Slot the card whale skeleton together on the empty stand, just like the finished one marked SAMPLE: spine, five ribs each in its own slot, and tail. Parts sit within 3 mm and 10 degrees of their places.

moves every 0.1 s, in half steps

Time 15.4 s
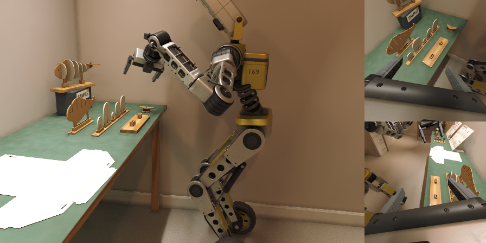C516 R475542652493545411405470492110e523574703 L459544559459565563591526532110e533554504

hold
B500500502
B500500507
B500500514
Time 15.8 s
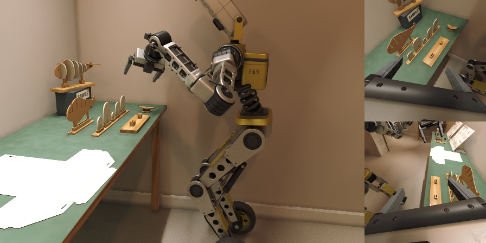C516 R474542651495545411405470490110e522574703 L460544558458565563590526534110e534554504

B500500522
B500500530
R500500498 L501500498 B500500537
B500500543
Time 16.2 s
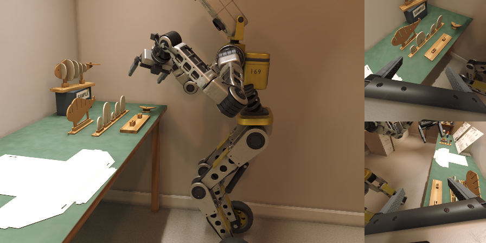C516 R472542641503545411407470481110e516574698 L466544547452565558587526542110e544554501

B500500549
B500500555
B500500560
B500500565
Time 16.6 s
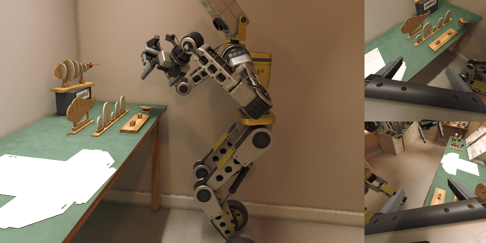C516 R470542624518545413411470466110e504574688 L481544530443565549578526556110e564554498

B500500570
B500500574
L502500500 B500500578
B500500580
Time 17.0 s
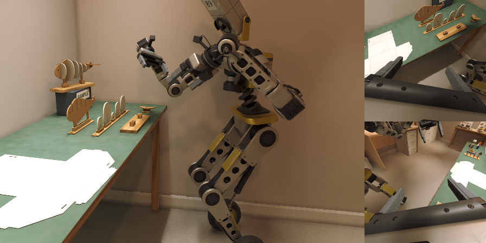C516 R473542601538545419421470447110e491574672 L504544512433565535564526572110e591554499

B500500582
B500500584
B500500585
R501500498 B500500585
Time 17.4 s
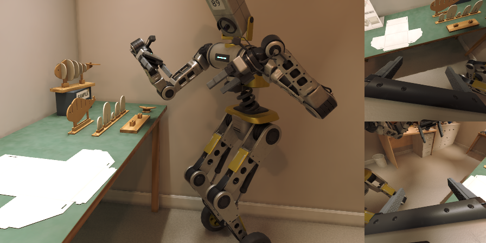C516 R481542577557545431437470429110e482574650 L533544499426565517544526586110e621554508

B500500584
R500500500 B500500583
B500500581
B500500579
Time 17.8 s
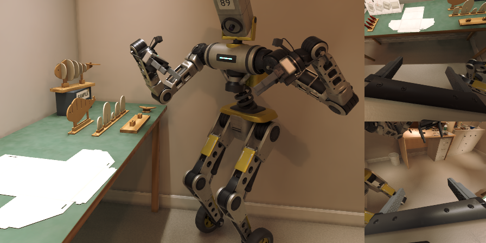C516 R495542556572545447456470415110e478574627 L565544493424565499521526594110e648554524

B500500576
B500500572
B500500568
B500500563
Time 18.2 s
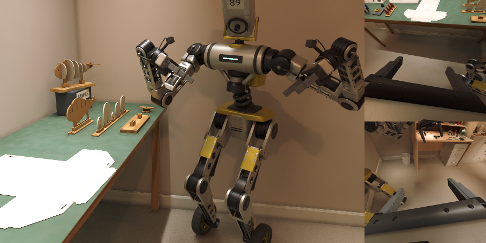C516 R511542541581545463475470408110e479574606 L593544494426565483501526596110e668554543

B500500558
L498500499 B500500552
B500500546
R498500500 B500500540
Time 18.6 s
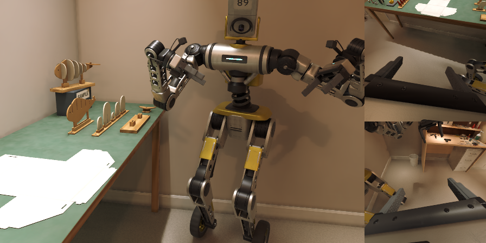C516 R524542532586545476489470405110e483574591 L611544499430565472486526595110e679554559

B500500533
B500500526
B500500519
R498500500 B500500512
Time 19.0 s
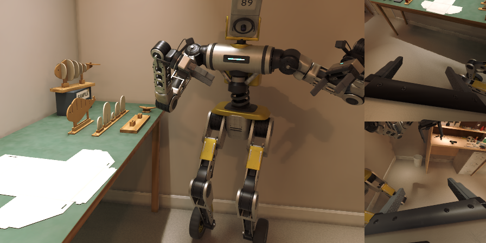C516 R530542529587545482496470405110e486574584 L620544502432565467479526594110e684554568

L498500499 B501500504
B506500500
B515500500
B526500501
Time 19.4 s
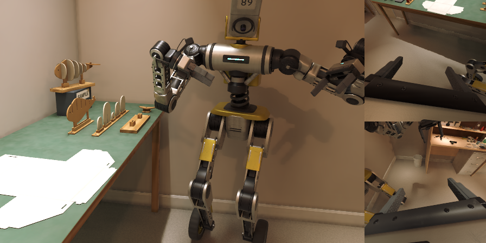C516 R529542526588545482497470405110e485574581 L619543498432565466479526594110e684554566

B537500500
B546500500
B553500500
R500500500 B559500501
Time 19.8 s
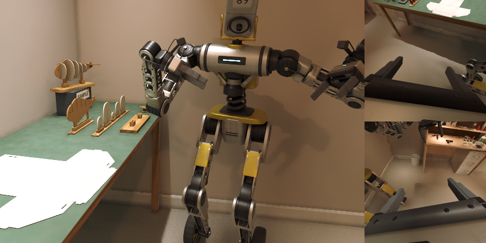C516 R521542507588545482497470405110e478574564 L611544479432565467479526594110e676554549

B564500501
B567500501
B569500500
B568500500
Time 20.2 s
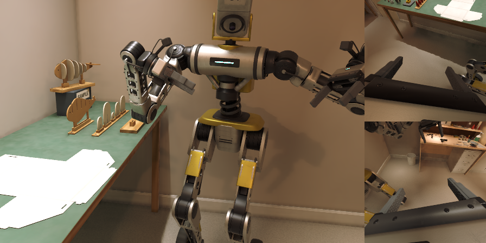C516 R510542480588545483497470405110e467574537 L600544452432565466479526594110e666554523

B566500501
L500500502 B562500501
B557500500
B550500500
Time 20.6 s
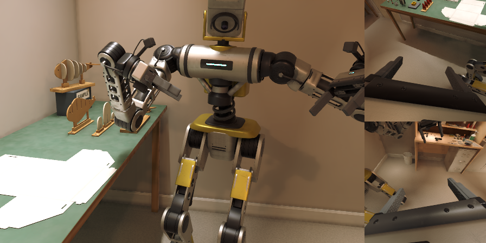C516 R500542455588545483497470405110e456574512 L590544428432566466479526594110e655554498

B542500500
B534500501
B524500500
B513500500
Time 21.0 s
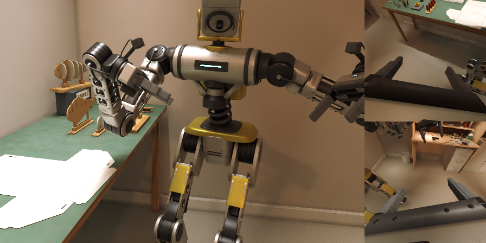C516 R495542443588545483497470405110e450574498 L585544416432566467479526594110e649554484

B504500498
B500500494
B499500486
B500500478
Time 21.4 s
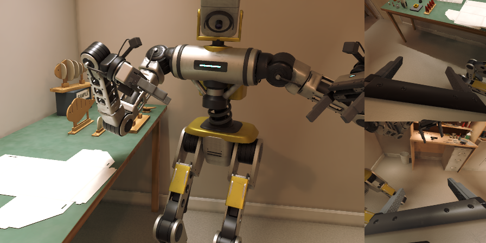C516 R493542444587545481494470405110e449574499 L582544415431565468481526595110e648554481

R498500500 L498500499 B500500470
B500500462
B500500455
B501500448
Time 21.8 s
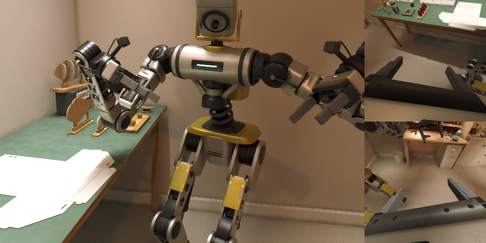C516 R482542450584545470483470406110e446574508 L567544410428565477493526596110e641554469

B501500442
R498500500 L498500500 B500500436
B500500431
B500500427
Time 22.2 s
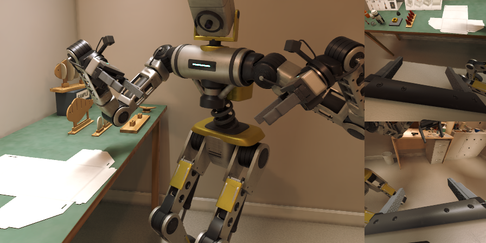C516 R466542463577545454465470411110e442574526 L541544406425565491512526596110e627554450

B500500424
B500500421
B500500418
B500500416
